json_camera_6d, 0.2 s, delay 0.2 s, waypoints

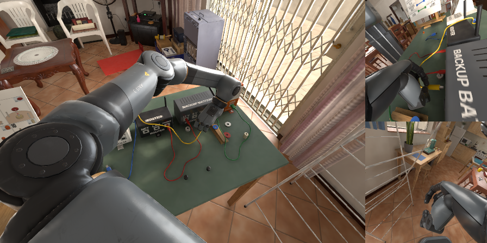R 429 160 297, 18 45 87, 52 71 -47, 7, tips 17 30 107, 25 63 109, 6 44 75, -13 40 67. L 80 23 736, -16 55 82, 58 -62 53, 0, tips 15 -37 108, 24 -51 110, 6 -44 70, -13 -41 62. Base. Head 35 50. Camera 614, 0 -64 -77
{"right": {"position": [0.429, 0.160, 0.297], "rotation": [0.836, -0.537, 0.110, 0.519, 0.711, -0.474], "gripper": 0.007, "thumb": [0.017, 0.030, 0.107], "index": [0.025, 0.063, 0.109], "middle": [0.006, 0.044, 0.075], "ring": [-0.013, 0.040, 0.067]}, "left": {"position": [0.080, 0.023, 0.736], "rotation": [-0.799, -0.563, 0.214, 0.579, -0.621, 0.528], "gripper": 0.000, "thumb": [0.015, -0.037, 0.108], "index": [0.024, -0.051, 0.110], "middle": [0.006, -0.044, 0.070], "ring": [-0.013, -0.041, 0.062]}, "base": [0.000, 0.000, 0.000], "head": [0.611, 0.874]}

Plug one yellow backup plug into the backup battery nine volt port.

{"right": {"position": [0.429, 0.160, 0.297], "rotation": [0.838, -0.536, 0.106, 0.515, 0.711, -0.479], "gripper": 0.008, "thumb": [0.017, 0.029, 0.107], "index": [0.025, 0.063, 0.109], "middle": [0.006, 0.044, 0.074], "ring": [-0.013, 0.040, 0.065]}, "left": {"position": [0.072, 0.009, 0.748], "rotation": [-0.798, -0.563, 0.214, 0.579, -0.621, 0.528], "gripper": 0.000, "thumb": [0.018, -0.041, 0.106], "index": [0.024, -0.046, 0.107], "middle": [0.006, -0.044, 0.070], "ring": [-0.013, -0.041, 0.063]}, "base": [0.000, 0.000, 0.000], "head": [0.604, 0.874]}
